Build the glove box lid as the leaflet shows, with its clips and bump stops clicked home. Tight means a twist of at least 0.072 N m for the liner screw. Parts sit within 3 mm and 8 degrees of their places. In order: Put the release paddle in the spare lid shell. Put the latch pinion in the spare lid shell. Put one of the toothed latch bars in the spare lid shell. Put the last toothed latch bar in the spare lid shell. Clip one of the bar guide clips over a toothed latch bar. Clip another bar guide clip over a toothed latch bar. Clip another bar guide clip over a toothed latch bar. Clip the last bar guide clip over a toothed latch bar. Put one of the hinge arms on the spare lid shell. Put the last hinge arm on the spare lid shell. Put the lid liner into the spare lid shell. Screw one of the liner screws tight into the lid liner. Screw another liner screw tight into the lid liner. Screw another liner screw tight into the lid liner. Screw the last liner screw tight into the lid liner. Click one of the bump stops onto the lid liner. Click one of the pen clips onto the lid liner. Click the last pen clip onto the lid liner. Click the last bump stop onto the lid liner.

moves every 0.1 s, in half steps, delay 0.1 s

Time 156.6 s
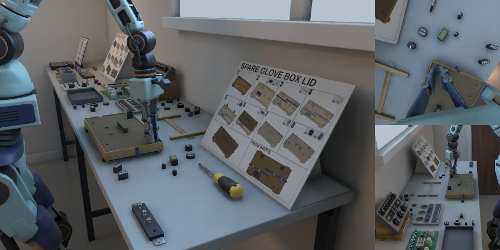C520 R471592485506600497475499403013e418450497

R504502499493384503500
R502502500493386503500
R500500500493384503500
R498500500493382503500
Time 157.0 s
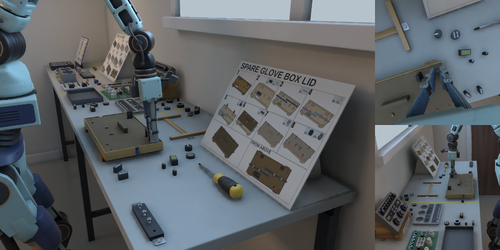C520 R472592485506600497559494419013e418450488

R500500498493384503500
R500502500491384503500
R502502500494382501500
R500502500493384503500
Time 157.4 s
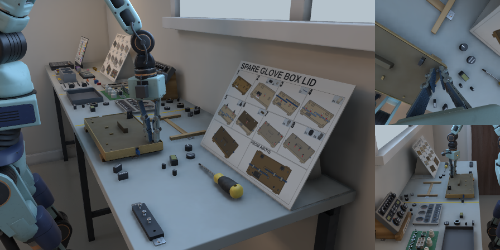C520 R472592485506600497600494495013e417450480

R498500500493384503500
R500500502493386503500
R500502500493396503500
R500504498496412501500
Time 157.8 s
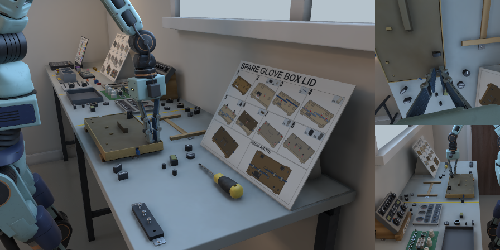C520 R472592485506600497568498573013e417452472

R500504500498448500500
hold
R504504499500498500500
hold
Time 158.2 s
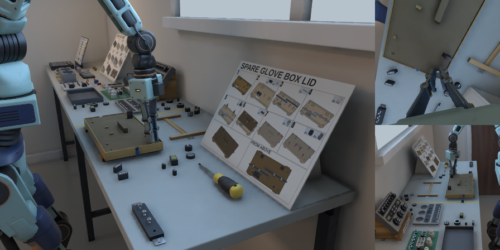C520 R471592486506600497541500591013e417453470

R503504496500502500495
hold
hold
hold
